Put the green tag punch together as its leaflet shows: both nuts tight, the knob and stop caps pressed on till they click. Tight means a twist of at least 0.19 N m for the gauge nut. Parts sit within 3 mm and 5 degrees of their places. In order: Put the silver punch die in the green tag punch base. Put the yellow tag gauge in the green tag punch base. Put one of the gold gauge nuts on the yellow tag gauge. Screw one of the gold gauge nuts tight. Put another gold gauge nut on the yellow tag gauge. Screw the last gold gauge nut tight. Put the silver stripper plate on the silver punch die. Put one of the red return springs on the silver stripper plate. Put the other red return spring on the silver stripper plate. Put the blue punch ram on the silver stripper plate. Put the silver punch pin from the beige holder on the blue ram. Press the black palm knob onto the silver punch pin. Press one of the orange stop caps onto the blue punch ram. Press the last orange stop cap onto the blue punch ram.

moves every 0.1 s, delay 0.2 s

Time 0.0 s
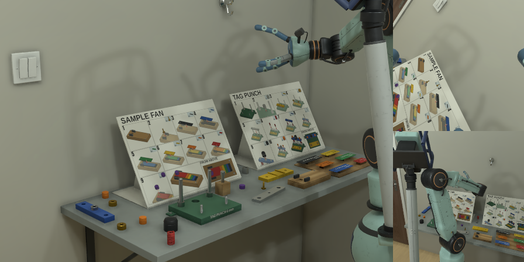C514 R550554707400507504502475597142t500418647i571541647m429541647e628518624

hold
B500501499
B501504498
B503509496
B504514494
B505518492
B507521490
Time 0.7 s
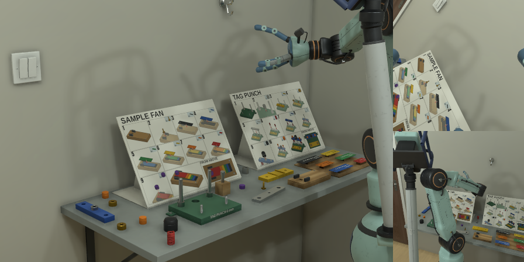C514 R549554706400507505503476597142t500418647i571541647m429541647e625518622

B508524488
B509528486
B509531485
B510534484
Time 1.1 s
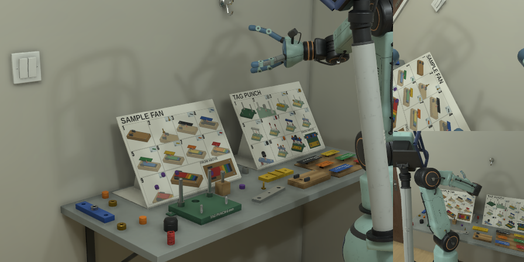C514 R543554702401507508506476597142t500418647i571541647m429541647e615518615

B511535483
B511536483
B511537483
B511537482
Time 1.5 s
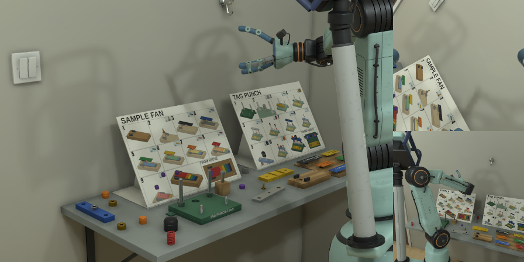C514 R534554696401507513511475596142t500418647i571541647m429541647e602518606

B512537482
B512537482
B511535483
B510534484
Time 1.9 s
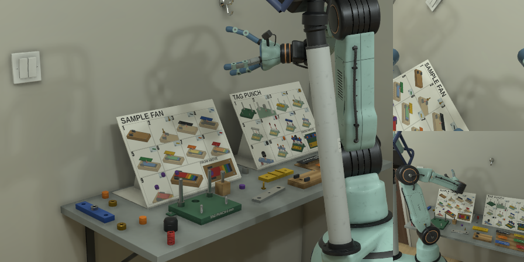C514 R523554690402507518516475596142t500418647i571541647m429541647e586518596

B509531485
B509529486
B508526487
B507522489
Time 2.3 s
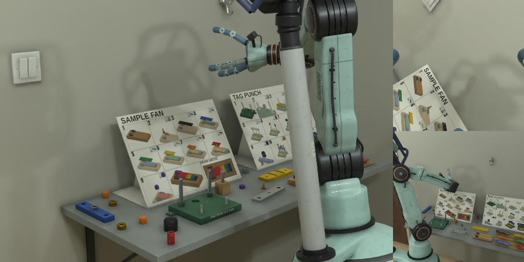C514 R514554685403507523520475595142t500418647i571541647m429541647e573518589

B506518492
B504514494
B503510495
B502506497
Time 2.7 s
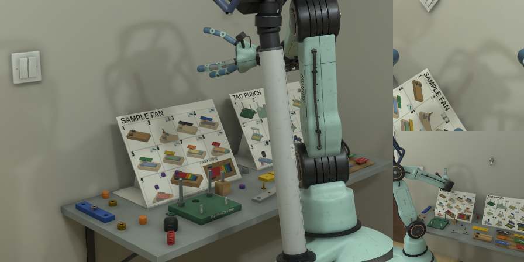C514 R508554683404507526523475594142t500418647i571541647m429541647e564518585

hold
hold
hold
hold
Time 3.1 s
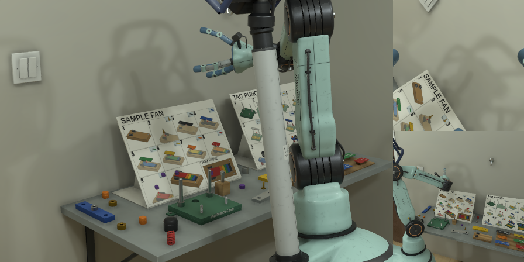C514 R506554682404507527524475594142t500418647i571541647m429541647e563518584

hold
R499501500502499498500t500509500i492495500m508495500
R498502499505498495500t500512500i490494500m510494500
R497503499509496491500t500511500i490495500m510495500
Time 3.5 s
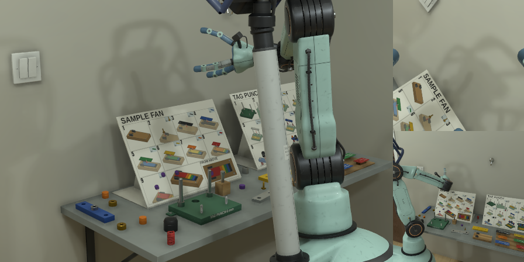C514 R506554682404508526524475594142t500418647i571541647m429541647e563518584

R497504500512495488500t500508499i491495499m509495499
R498506502514494486500t500506500i491495500m509495500
R499507504515494484500t500505500i491494500m509494500
R500508506515494484500t500506500i490494500m510494500
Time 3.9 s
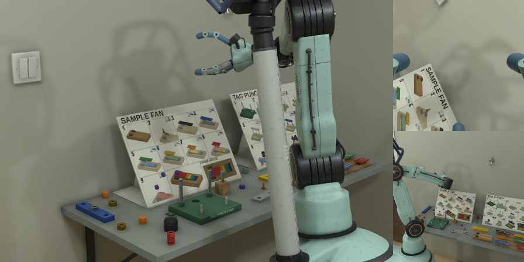C514 R505556682404518522513459590117t500433647i557533647m443533647e563518585

R501509507514493484500t500507500i490494500m510494500
R503510510514493484500t500508500i490495500m510495500
R505510512514493484500t500508500i490494500m510494500
R507511514514492484500t500508500i490494500m510494500
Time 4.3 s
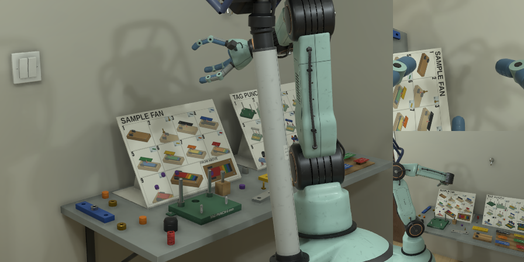C514 R505560684409537518491439579094t500440647i546526647m454526647e564517589

R508512516513492484500t500508500i490494500m510494500
R510514519513492483500t500509500i489494500m511494500
R511515521512491483500t500511500i495497500m505497500
R513517523512490483500t500512500i495497500m505497500
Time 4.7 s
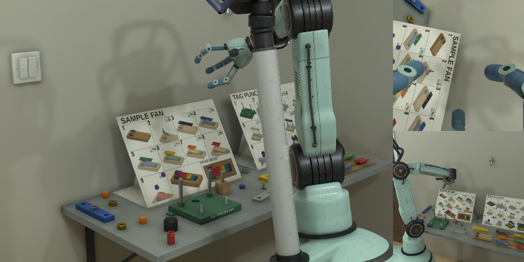C514 R509566691418555517466430563070t500450647i534520647m466520647e564516595

R515519525511490483500t500512500
R516521526510490483500t500504499i493496498m507496498
R517524527510489483500t500514496i480489492m520489492
R518527528509488483500t500505499i495497498m505497498
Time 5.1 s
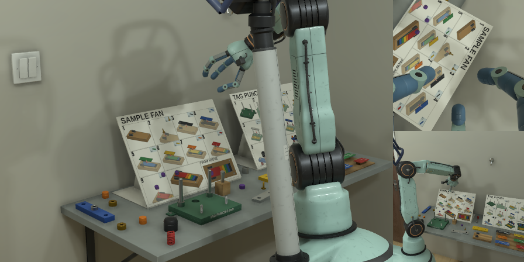C514 R516574701432572516440433544051t500464647i528516647m472516647e563516606

R519530529508488483500t500513497i489494496m511494496
R521533530507488483500t500496502i511506504m489506504
R522536530506487484500
R522539529505487484500
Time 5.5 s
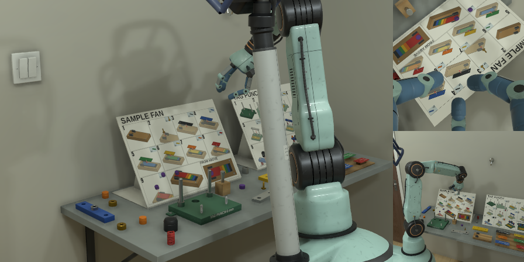C514 R525587713449585514418447523026t500475644i516509643m484510643e562518620

R521540527504487485500i505503501
R521542525503487486500
R521542523502488487500
R521544521501488487500
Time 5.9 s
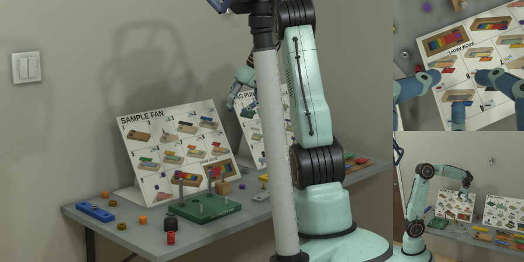C514 R535604725467594510406466501047t500468646i527515646m473515646e561523636

R520544519501488488500
R520545518500488489500
R520546516499488489500
R519547514499489490500
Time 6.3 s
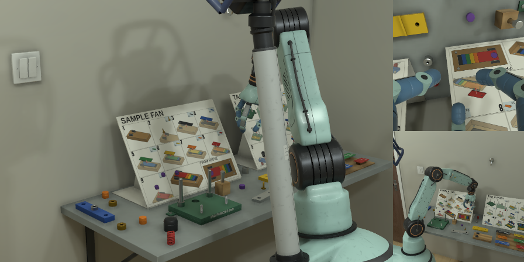C514 R545624734483598506403484482047t500468646i528516646m473515646e560531651

R517547513499489491500
R510541515499490492500
R500532519499493494500
R485518525499496497500
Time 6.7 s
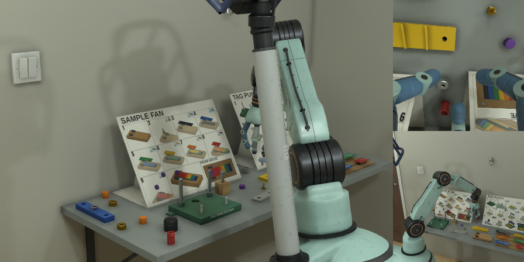C514 R553644740496600501406496465047t500468646i528516646m473515646e560541664

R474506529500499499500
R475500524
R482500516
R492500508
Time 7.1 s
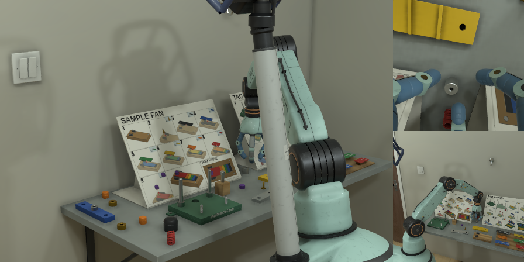C514 R546650751500600500408500461047t500468646i528516646m473515646e556552673

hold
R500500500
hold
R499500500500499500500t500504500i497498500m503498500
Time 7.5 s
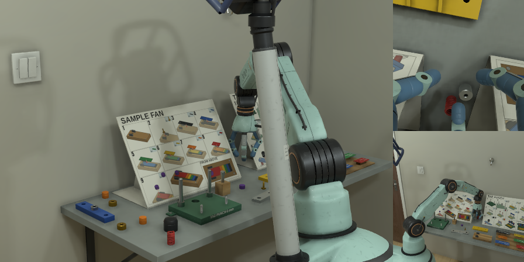C514 R543650754500600500408500461047t500468646i528516646m473515646e555554674

R497501500498494502500t500509497i489494496m511494496
R495503500496489504500t500503500i497498500m503499500
R493504501496486506500t500510497i487493495m513493495
R491505501495485507500t500497502i503502502m498501502
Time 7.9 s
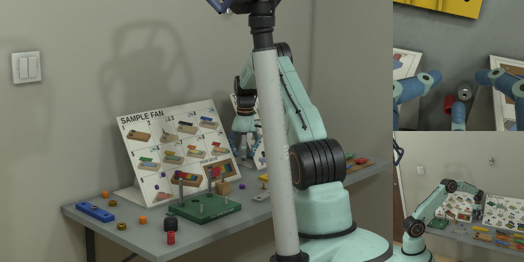C514 R542651754498600498411497455035t500474645i522513645m478512645e555556676

R491506501495484507500t500498501m496502502
R491506503495484507500t500495502
R489508506497485505500
R488510508499487504500
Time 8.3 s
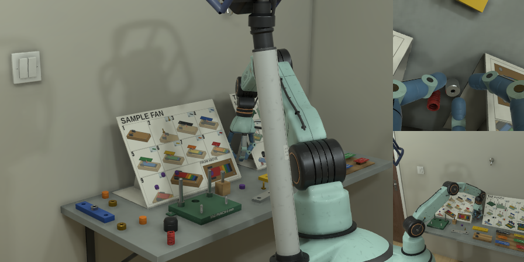C514 R538653754489599489424485437036t500473646i522513646m479513646e556562680

R488510509500488504500
R490509509500490504500
R494506506500494502500
hold
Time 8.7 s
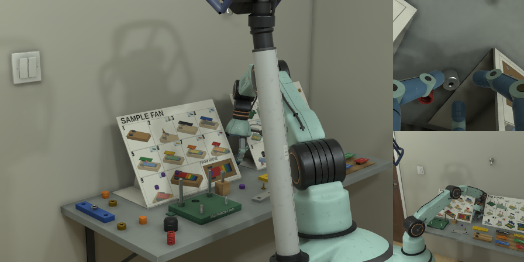C514 R533657758486598485439479423039t500472647i524514646m476514647e555572685

hold
hold
R500505501
R499510501
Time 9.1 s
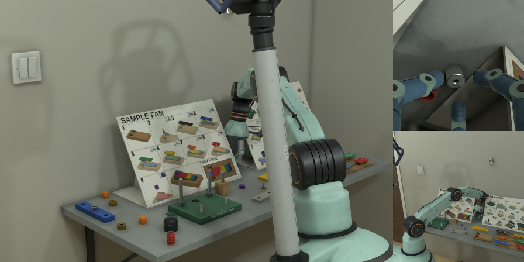C514 R532658758485598484442479422039t500472647i524514646m476514647e555573685

R499511501
R500510501
hold
hold
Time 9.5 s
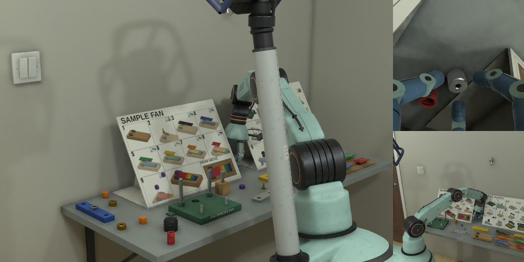C514 R532662759485598484442479422039t500472647i524514646m476514647e555576686

R500500500
hold
Rt500506500i495497500m505497500
Rt500512500i490494500m511494500
Rt500512500i490494500m511494500
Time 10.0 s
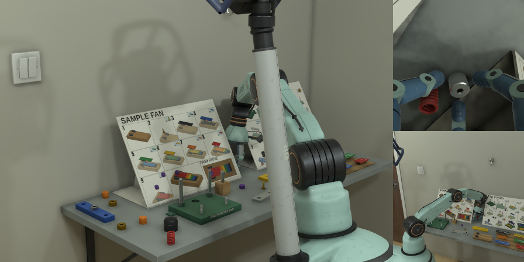C514 R532663759485598484442479422038t500473647i523513646m477514647e555576686

Rt500503499i497498499m504498498
Rt500506497i492495496m508495495
Rt500511494i485492491m514491491
Rt500514493i482490490m517490491
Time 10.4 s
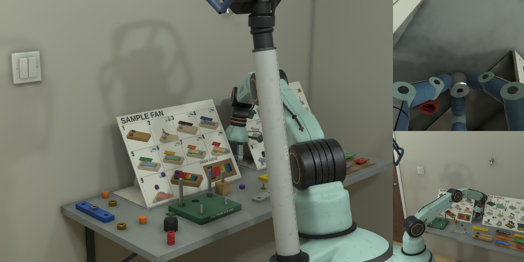C514 R532663759485598485442479422021t500482646i517509646m484509646e555576686

Rt500513494i484491491m516492492
hold
hold
R500499499
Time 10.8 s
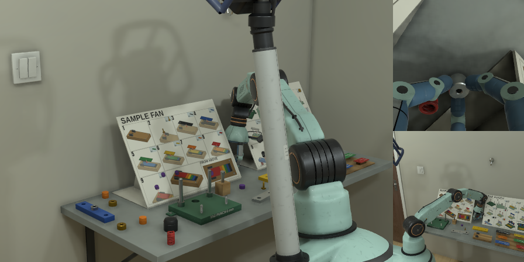C514 R532663759485598484442479422018t500483646i515509645m485508646e555576686

R503494497499501500500
R506490495499502500500
R512492491499503500500
R517497486499503499500
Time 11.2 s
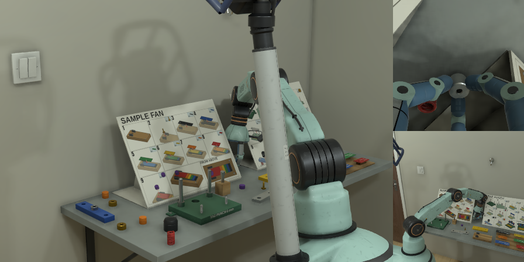C514 R533660758485598484441478423018t500483646i515509645m485508646e556573686

R520498486499503499500
R521498487499504499500
R523498487499503500500
R524496487499503500500
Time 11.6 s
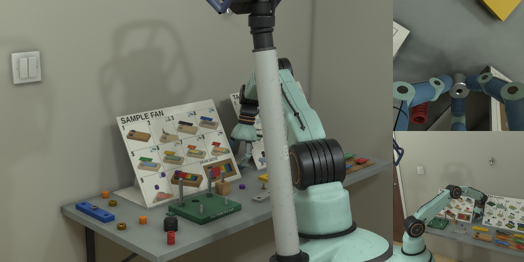C514 R541659752485597484436478426018t500483646i515509645m485508646e559565682

R526487483498506499500
R524476479498509498500
R511464478499511498500
R495458479500512497500
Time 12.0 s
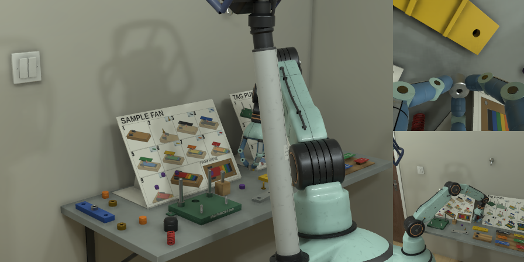C514 R552654744484597483430477433018t500483646i515509645m485508646e563554676

R483461475499513497500
R477470469499513498500
R473480463500512498500
R471488460500512498500
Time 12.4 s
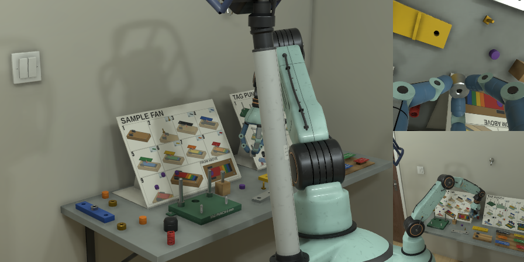C514 R547638733485598486418480447018t500483646i515509645m485508646e560540663

R469494459500511498500
R470496460500510498500i485490491
R470496459501510498500
R469496459501510498500
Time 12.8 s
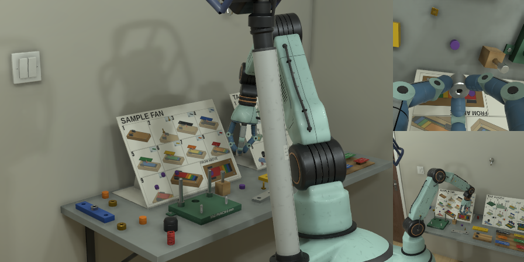C514 R533635716486599490409483462018t500483646i515509645m485508646e556530647

R469496459501510498500
R469497459501510498500
R470497459501510499500
R470498459501509499500
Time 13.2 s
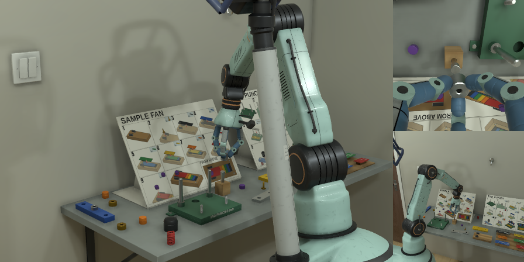C514 R520633698489599495404488476018t500483646i515508645m485508646e554524634

R469500459501509499500
R469505461501508499500
R474518466
R479531473500499501500
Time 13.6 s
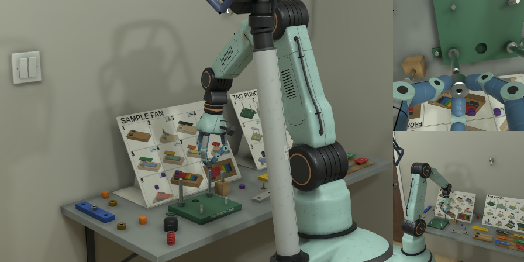C514 R506634681491600499401491489018t500483646i515508645m485508646e554521625

R485539483501497501500
R492541491
R496534496500499501500
R499523498500499501500
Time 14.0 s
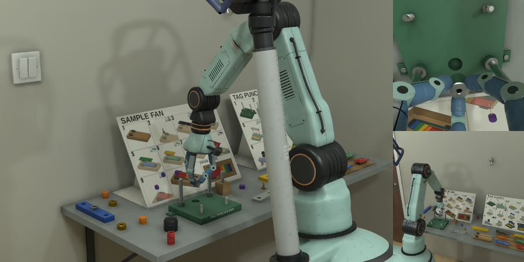C514 R499649673491600500401491487018t500483646i515508645m486508645e547524629

R500512499
hold
hold
hold
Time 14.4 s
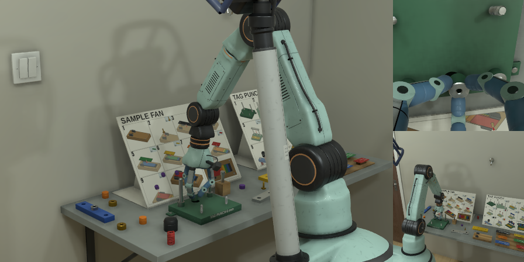C514 R499656672490600500401490486018t500483646i515508645m486508645e544526632

R502501504
R503503507499500499500
R502505506
R501506502
R500506500
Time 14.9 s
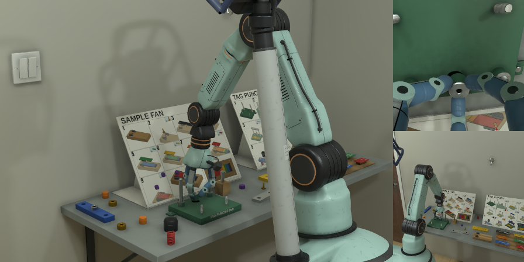C514 R499657674491600499401491486018t500483646i515508645m486508645e543527634

R500506500t500513493m515493492
R500504500
hold
hold
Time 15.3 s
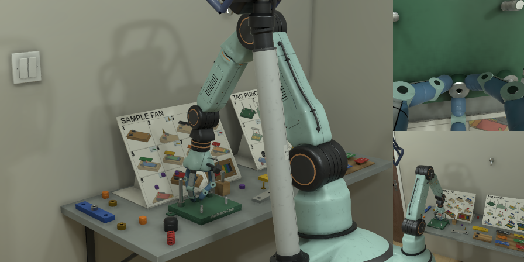C514 R500659674491600499401491486018t500484645i516508645m486508645e542528635

Rt500506497i492495496m507496497
Rt500500501i499500500m500499500
Rt500498500i502501500m498501500
R500500500t500496500i503502500m497502500
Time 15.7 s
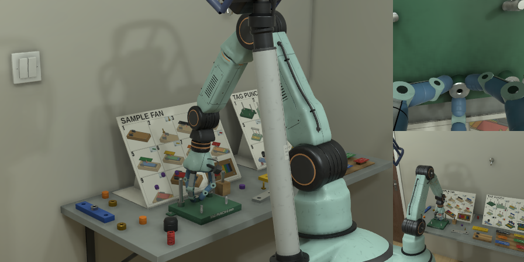C514 R500659674491600499401491486019t500483645i516509646m485509646e542528635

R500495500t500488500i509505500m491505500
R500488500500501500500t500473500i520512500m479512500
R502475501500504500500t500468500i526515500m473515500
R504464503499507500500t500477500i520512500m479512500
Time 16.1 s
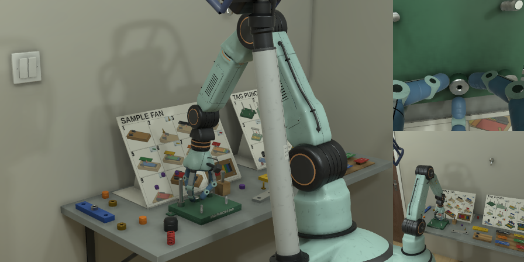C514 R500657674491600499401491487041t500471646i525514646m476514646e543527634

R508457509499510499500
R514456516499511499500
R522463524499511499500t500500501
R529474532499511499500
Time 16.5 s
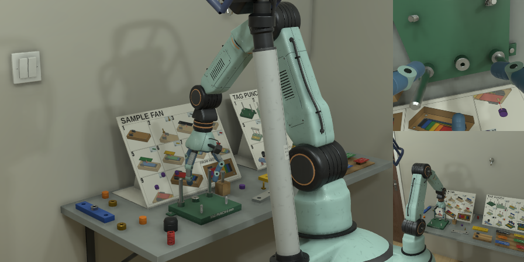C514 R503639678491600500400491500087t500448646i544526646m456526646e552522626

R533487537499512499500
R536496539500512498500
R536500540500511498500
R536502541500511498500
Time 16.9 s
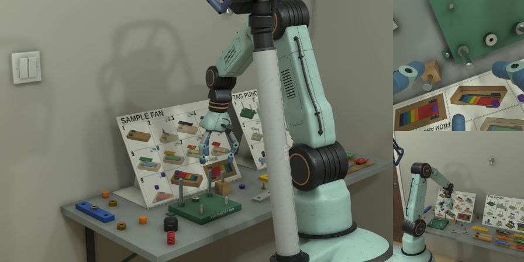C514 R517632693492600500402492518087t500448647i545526646m455526646e555522628

R536503540500512498500
R536504539500512498500
R536505539500511498500
R536507540500511498500
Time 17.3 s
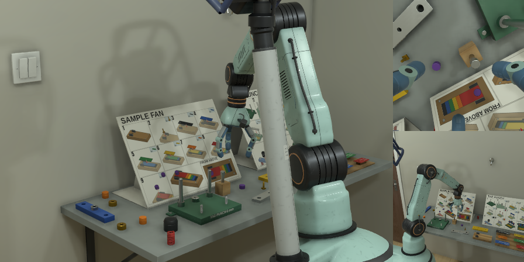C514 R533633710494600500406495535087t500448647i545526646m455526646e556525638

R535509540500512498500
R536511539500512498500
R535513539501511498500
R534516537501511498500
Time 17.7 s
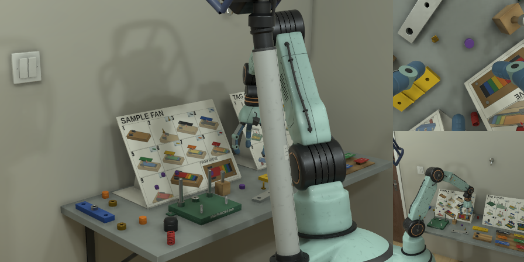C514 R549636727496600499414497551087t500448647i545526646m455526646e559532651

R533521536501512498500
R530526533501512499500
R524533527501511499500
R518537520501510498500
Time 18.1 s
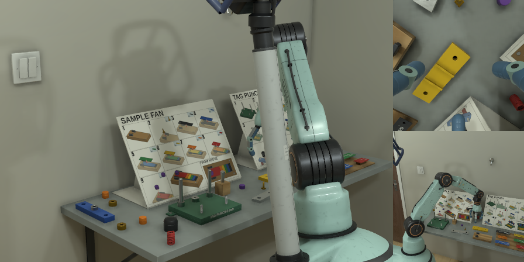C514 R564645742498600500424499565087t500448647i545526646m455526646e564542665

R509531511500507498500
R503522504501504499500
R500511501
hold
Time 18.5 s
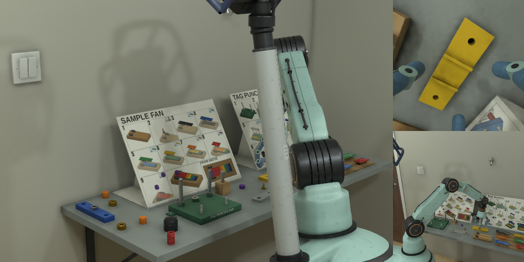C514 R569658748500600500431500573087t500448647i545526646m455526646e566550673

R499501500500500500500
hold
R500502499t500506500i495497500m505497500
R500508498t500512500i489494500m511494500
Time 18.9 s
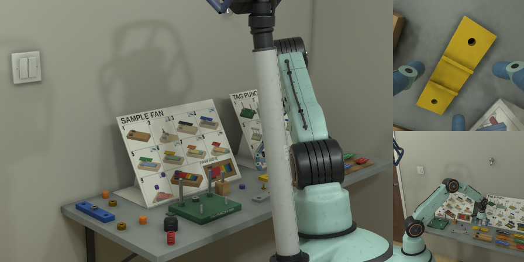C514 R569659748500600500432500573087t500448647i545526646m455526646e565550673

R500515498t500512499
R500514499500501500500t500512499i490494500m510494500
R500508499t500512500i490494500m510494500
Rt500499500i490494500m510494500
